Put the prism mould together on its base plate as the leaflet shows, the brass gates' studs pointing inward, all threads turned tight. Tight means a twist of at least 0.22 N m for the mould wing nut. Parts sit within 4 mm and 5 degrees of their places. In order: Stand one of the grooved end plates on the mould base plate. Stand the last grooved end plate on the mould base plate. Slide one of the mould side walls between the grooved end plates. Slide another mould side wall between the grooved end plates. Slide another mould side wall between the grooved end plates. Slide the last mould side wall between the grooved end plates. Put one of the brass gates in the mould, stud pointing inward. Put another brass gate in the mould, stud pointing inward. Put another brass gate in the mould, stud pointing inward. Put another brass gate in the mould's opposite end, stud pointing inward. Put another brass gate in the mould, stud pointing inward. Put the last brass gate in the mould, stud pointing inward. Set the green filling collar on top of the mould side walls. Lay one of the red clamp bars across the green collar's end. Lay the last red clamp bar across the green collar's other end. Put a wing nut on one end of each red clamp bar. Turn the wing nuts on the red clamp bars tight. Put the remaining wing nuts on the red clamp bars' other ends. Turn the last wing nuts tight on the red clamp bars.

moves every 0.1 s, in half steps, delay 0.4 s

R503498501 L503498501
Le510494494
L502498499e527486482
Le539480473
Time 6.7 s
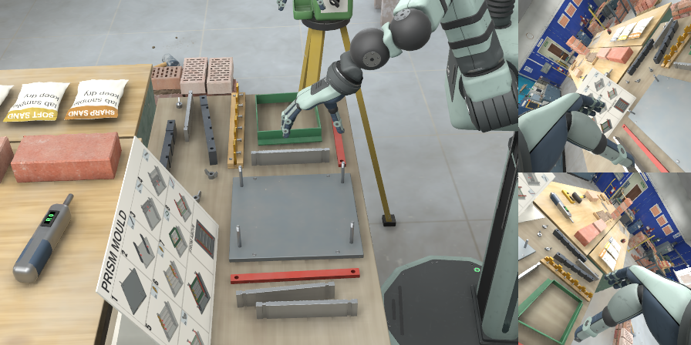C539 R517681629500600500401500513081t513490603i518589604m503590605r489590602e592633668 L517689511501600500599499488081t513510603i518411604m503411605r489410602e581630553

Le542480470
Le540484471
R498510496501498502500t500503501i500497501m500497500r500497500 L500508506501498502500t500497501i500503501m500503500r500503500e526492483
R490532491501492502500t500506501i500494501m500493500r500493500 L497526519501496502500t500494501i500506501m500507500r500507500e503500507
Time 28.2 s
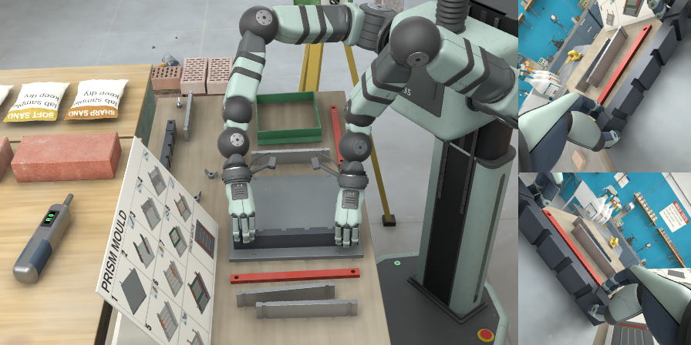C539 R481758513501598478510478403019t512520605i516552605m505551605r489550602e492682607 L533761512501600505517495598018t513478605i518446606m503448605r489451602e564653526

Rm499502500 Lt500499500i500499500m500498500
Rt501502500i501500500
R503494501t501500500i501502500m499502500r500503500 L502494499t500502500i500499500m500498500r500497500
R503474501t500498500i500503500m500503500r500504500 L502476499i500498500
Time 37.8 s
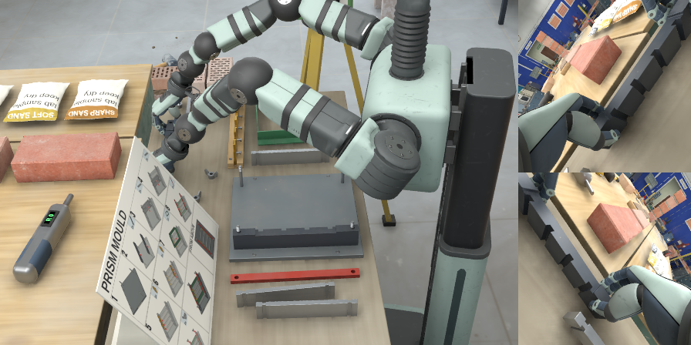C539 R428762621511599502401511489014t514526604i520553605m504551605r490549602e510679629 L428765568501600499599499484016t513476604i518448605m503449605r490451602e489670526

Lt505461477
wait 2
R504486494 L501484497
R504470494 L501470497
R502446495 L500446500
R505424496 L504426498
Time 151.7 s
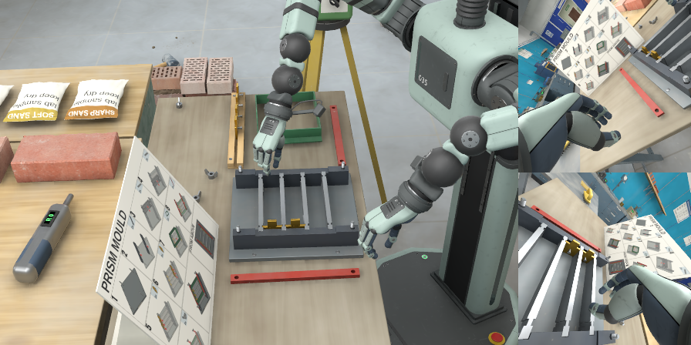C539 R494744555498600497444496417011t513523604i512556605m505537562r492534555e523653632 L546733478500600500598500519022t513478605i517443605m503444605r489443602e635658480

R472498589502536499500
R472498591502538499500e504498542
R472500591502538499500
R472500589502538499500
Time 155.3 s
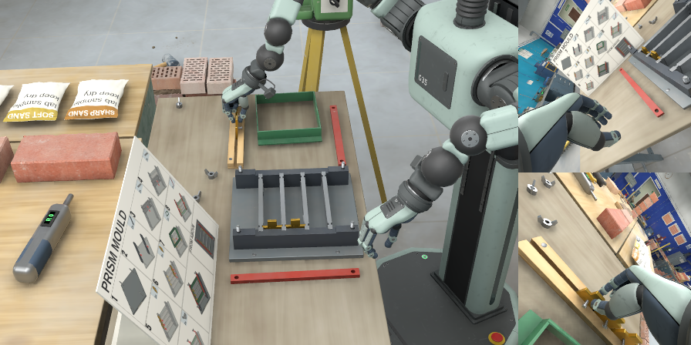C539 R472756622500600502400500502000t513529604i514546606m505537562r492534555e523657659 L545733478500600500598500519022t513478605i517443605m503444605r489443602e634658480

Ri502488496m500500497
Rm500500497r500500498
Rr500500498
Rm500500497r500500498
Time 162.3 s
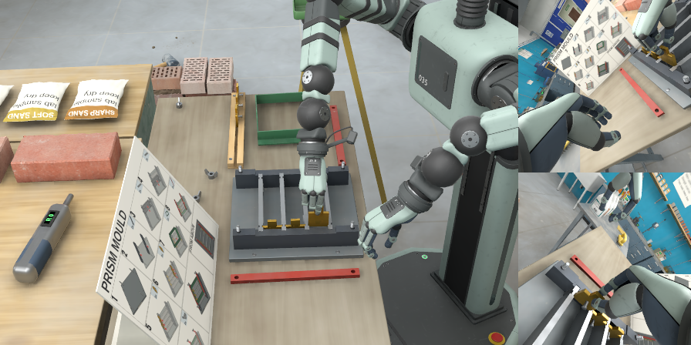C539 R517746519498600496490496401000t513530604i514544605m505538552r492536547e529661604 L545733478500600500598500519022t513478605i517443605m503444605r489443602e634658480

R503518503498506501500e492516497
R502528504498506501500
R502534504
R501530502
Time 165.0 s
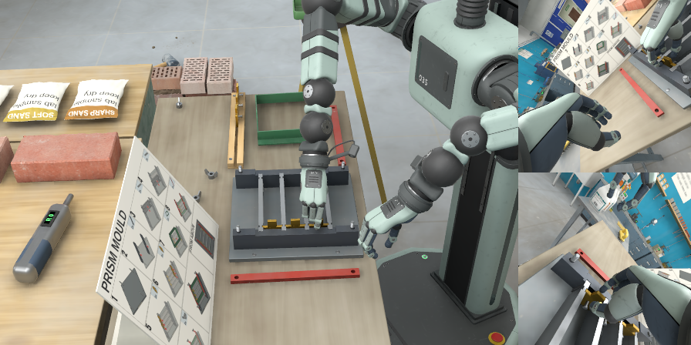C539 R518754519498600496486496401011t513525604i512559604m505537557r492534552e527666602 L546733478500600500598500519022t513478605i517443605m503444605r489443602e634658480

Ri500494499 Lt500501500i500498500
Lt500508501i500491502m500507495r500504498
Lt500519501i498479501m501518480r501517487
Lt500527500i496473499m501519467r502522472
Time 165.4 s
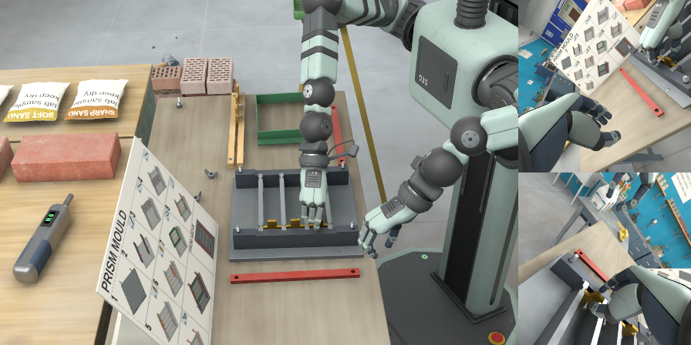C539 R517754518498600496486495401011t513524604i513558606m505536561r492534555e527666602 L546733478500600500598500519022t513478605i517443605m503444605r489443602e634658480

Lt500525498i495478497m502511466r502518461
Lt500516497i497488497m501503481r501508470
Lm500501492r500500484
Ri500499500 Lm500500496r500501494
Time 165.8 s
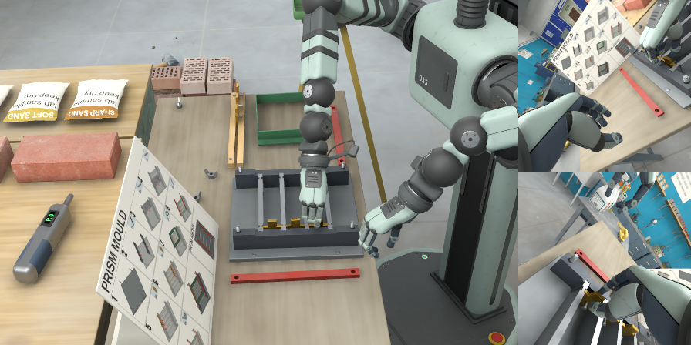C539 R518754518498600496486495401008t513524605i513554605m505536562r492534555e527666602 L546733478500600500598500519030t512485606i517433607m503452598r489449598e634658480

Lm500500496r500499496
R502488504 L490498508500498500500t500492501i500503501m500499497
R502466504 L470498521500492500500t500489501i500507501
R503438507500498500500i500501500 L445498535500486500500t500487501i500510501
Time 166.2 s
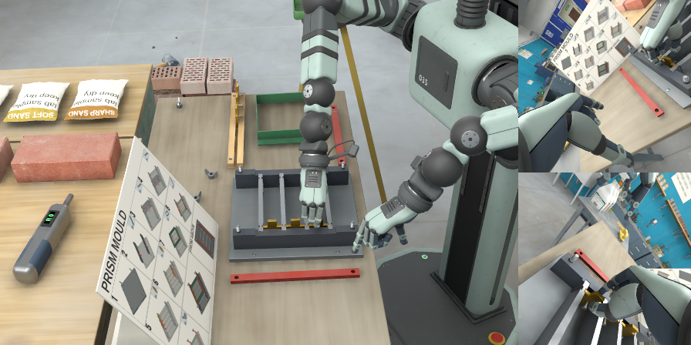C539 R518754519498600496486495401008t513524605i513553605m505536562r492534555e527666602 L546733478500600500598500519059t513509604i513412604m505464567r491467560e634658480

R506416519500496500500 L425496548500482500500t500488500i500510500
R517414541502490499500 L414496554498480501500t500489500i500510500
R531430565502484499500i500501500 L409498559498480501500t500488500i500510500
R541454585502478499500 L408498559501478502500t500488500i500511500
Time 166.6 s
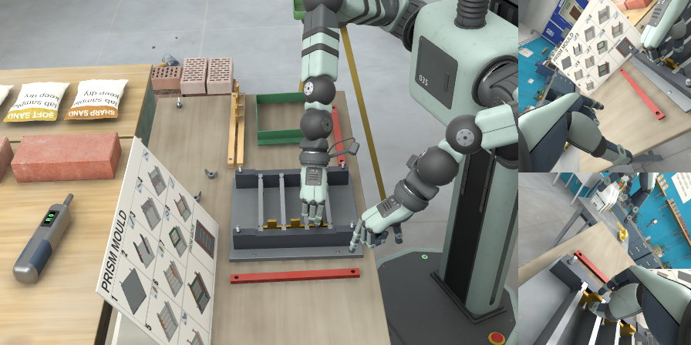C539 R518751519498600496486496401008t513524605i513553605m505536562r492534555e528664603 L543733479500600500598500522052t513504604i513415605m505463562r491466556e630656481

R547478593502474499500e491472579 L409498559501478502500t500489500i500511500
R548494597504474498500 L411498558500478500500t500492500i500511500
R549500599504474498500 L409500557500478500500t500501500i500502500
R546500598504474498500 L409498557499478503500t501492498i501511498m500500499r500500499
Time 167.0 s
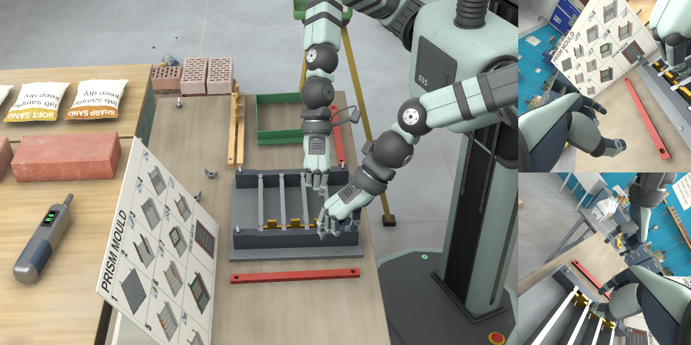C539 R520737524498600497491496400008t513524605i513554605m505536562r492534555e531652613 L528733488501600499594499534034t513492604i513427605m505463562r491466556e607648489

R546500596504474498500 L411498556499478503500t500499500i500502500m501500500r500501500
R543498584502478499500 L411498556500476500500t500497500i499504500m500500501
R533500564502484499500 L412500555500478500500t500493499i500506499m500500499r500500499
R520500539502490499500 L419514550498480501500t500501500i499500500m499500500r501500500
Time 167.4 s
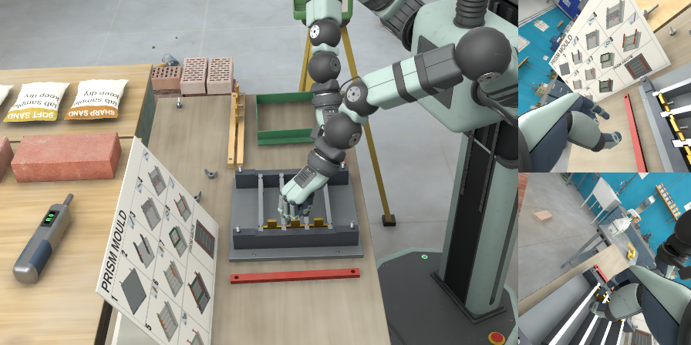C539 R531733546499600498512498401009t513524605i513554605m505536562r492534555e530646630 L506733501502600500586499551016t513480605i513440605m505463562r491466556e585648504

L430536541498482501500t500496499i500504499
L451548529501488502500t500503501i500497501m500500501r500500501
L476548514501494502500
L494534502
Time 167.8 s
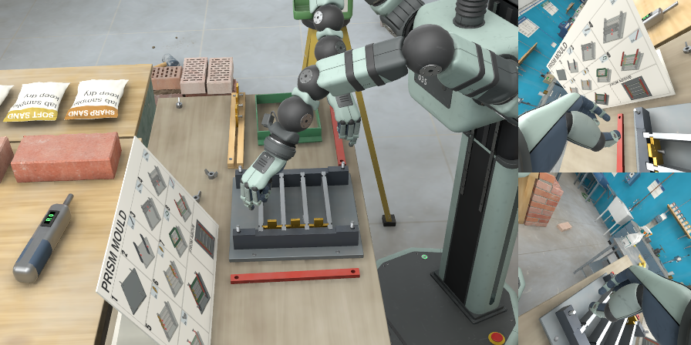C539 R540733564500600499527499404009t513524605i513554605m505536562r492534555e531644644 L486733513502600500576499565009t513476604i513445605m505463562r491467555e567656522

L502516499
R504498500
hold
hold
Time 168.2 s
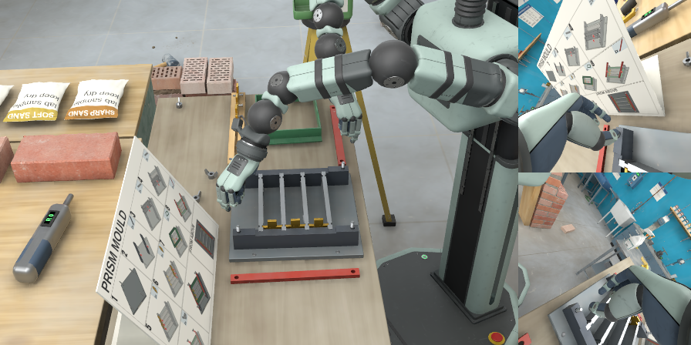C539 R540733566500600500529499404009t513524605i513554605m505536562r492534555e532643646 L475742520502600500569499572009t513476604i513445605m505463562r492466556e556670534

hold
hold
R503500497 L505498496
L507498495
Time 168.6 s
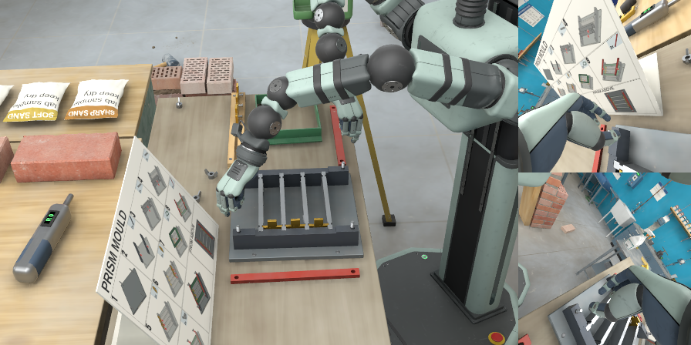C539 R541733566500600500529500404009t513524605i513554605m505536562r492534555e532643646 L474744520501600499569499572010t513477605i513444605m505463562r491466556e556671534

hold
hold
hold
B500500498
B499499491
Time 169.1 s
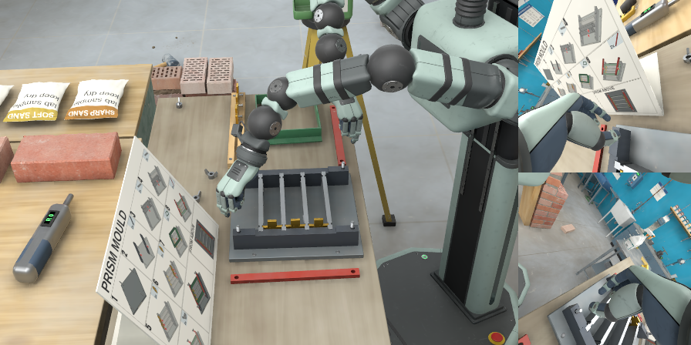C539 R541733565500600500529500404009t513524605i513554605m505536562r492534555e532643646 L475744519501600499569500572011t513477605i513444605m505463562r491466556e556671534

B498498480
B497497468
B496497458
B495496448
B494495440
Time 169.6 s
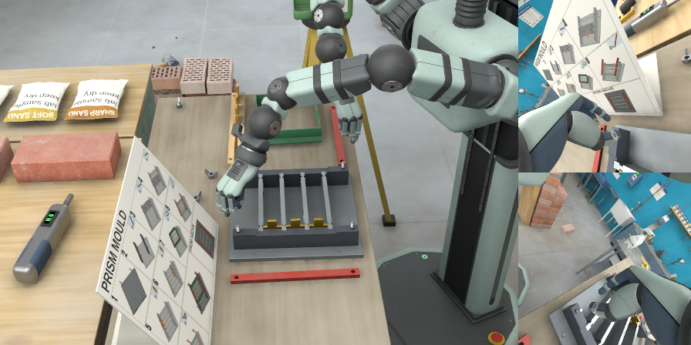C539 R540733566500600500528500404009t513524605i513554605m505536562r492534555e532643647 L474744520501600500570499571011t513477605i513444605m505463562r491466556e555671534

B494495433
B493495426
B493494422
B492493421
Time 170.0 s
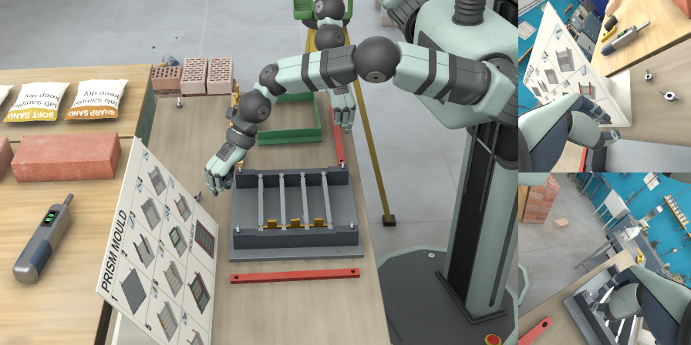C539 R538733578500600500516500401009t513524605i513554605m505536562r492534555e540643659 L467744540501600499578499563011t513477605i513444605m505463562r491466556e549671544

B492494420
B492494420
B493494423
B493494426
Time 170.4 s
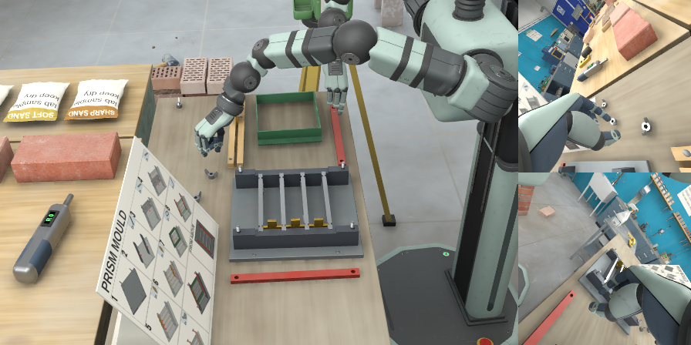C539 R537733599500600500495500400009t513524605i513554605m505536562r492534555e556643677 L460744577501600499589499545011t513477605i513444605m505463562r491466556e541671564

B494495433
B494495439
B495496449
B496497459
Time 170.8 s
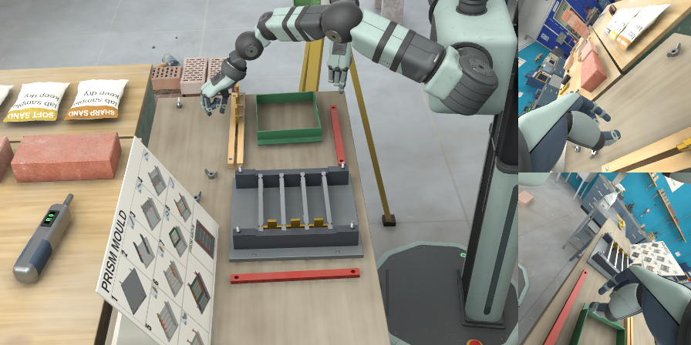C539 R542733622500600500472500404009t513524605i513554605m505536562r492534555e579643694 L462744619501600499597500522011t513477605i513444605m505463562r491466556e537671587

B497498469
B498498480
B500499491
hold
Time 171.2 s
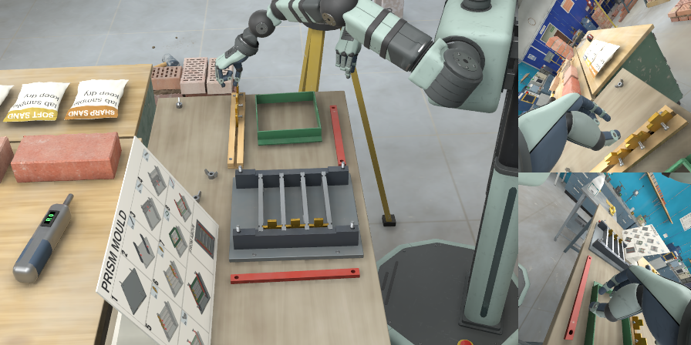C539 R549733638500600499455499411009t513524605i513554605m505536562r492534555e598643703 L470744650501600498600500504011t513477605i513444605m505463562r491466556e538671605

hold
hold
hold
hold
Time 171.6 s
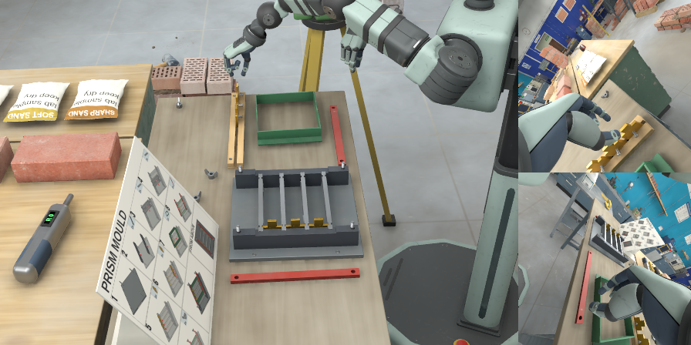C539 R553733644500600500449500414009t513524605i513554605m505536562r492534555e605643705 L474744661500600499600500498011t513477605i513444605m505463562r491466556e539671611

hold
hold
L501514497
L498528496500502500500
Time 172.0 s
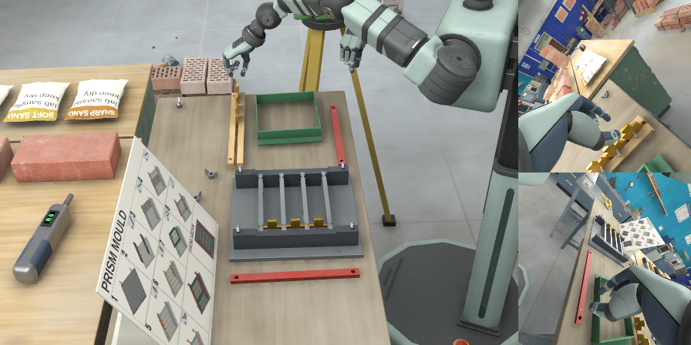C539 R552733644500600500449500414009t513524605i513554605m505536562r492534555e605643705 L474744661500600499600499498011t513477605i513444605m505463562r491466556e539671611

L498540496
L498542496
L501538497
L503526497
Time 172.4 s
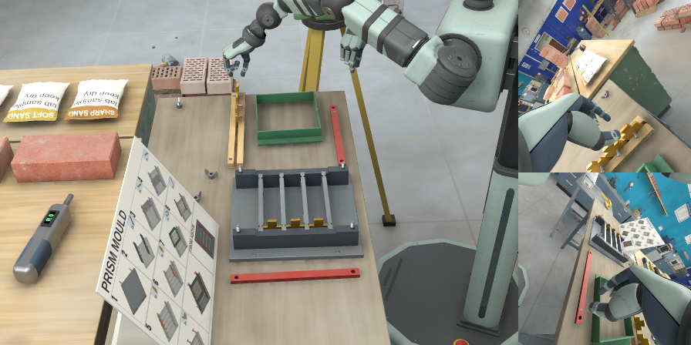C539 R552733644500600500449500414009t513524605i513554605m505536562r492534555e605643705 L474744661500600499600500498011t513477605i513444605m505463562r491466556e539671611

L503514497
L503504497
hold
Lt500498500i500502500
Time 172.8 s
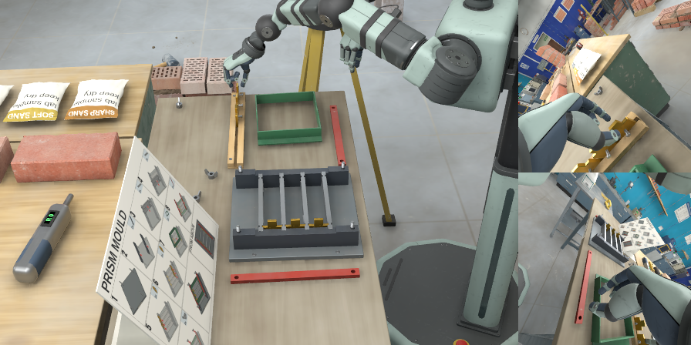C539 R552733644500600500449500414009t513524605i513554605m505536562r492534555e605643705 L473754661501600499600499497011t513477605i513444605m505463562r491466556e537676612

Lt500494500i500505500
Li500505500
Lt500495500i500506500
Lt500495500i501506500
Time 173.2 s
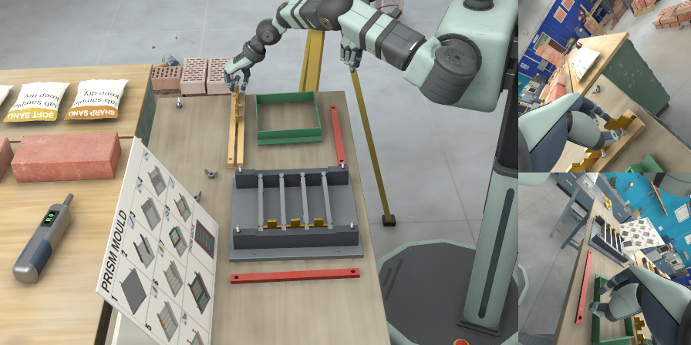C539 R552733644500600500449500414009t513524605i513554605m505536562r492534555e605643705 L473756661500600499600499497011t513477605i513444605m505463562r491466556e537678612

Lt500496500i501506500
Lt500495500i501506500
Lt500498499i500503499
Lt500494497i501507497m500500499r500500499
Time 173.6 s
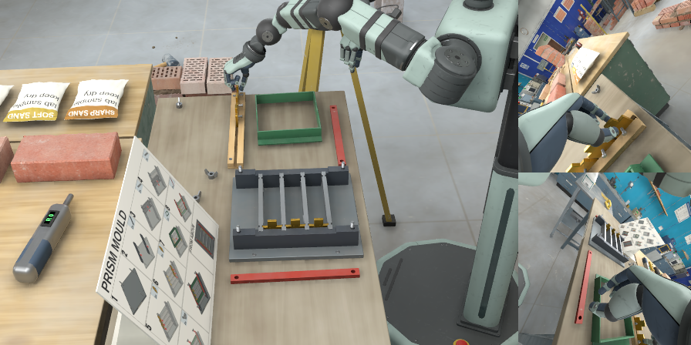C539 R552733644500600500449500414009t513524605i513554605m505536562r492534555e605643705 L473756661501600499600499497002t513471605i513450606m505463562r491466556e537677612

Lt501490496i502510495m500500497r500500497
Lt501488495i502511495
Lm500500497
Lt501489496i501510496m500500497r500500498
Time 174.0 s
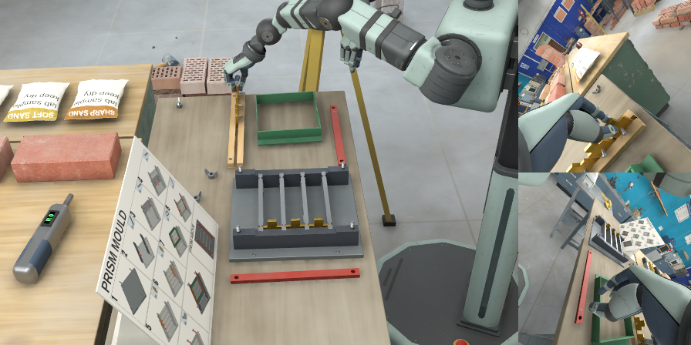C539 R552733644500600500449500414009t513524605i513554605m505536562r492534555e605643705 L473756661500600499600499497000t513469605i514453606m505463562r491466556e537677612

Lr500500498
Lm500500497r500500498
hold
Lm500500498r500500498
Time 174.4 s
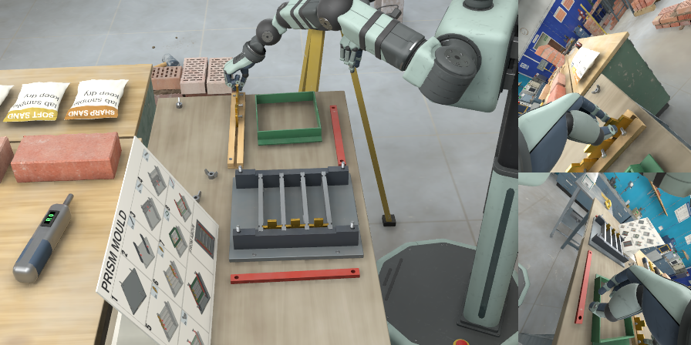C539 R552733644500600500449500414009t513524605i513554605m505536562r492534555e605643705 L473756661501600499600499497000t513468604i514454605m505463559r492466553e537678612

L501488497m500500498
L501472497
L501448497m500500498r500499498
L501420497
L505416481500508500500
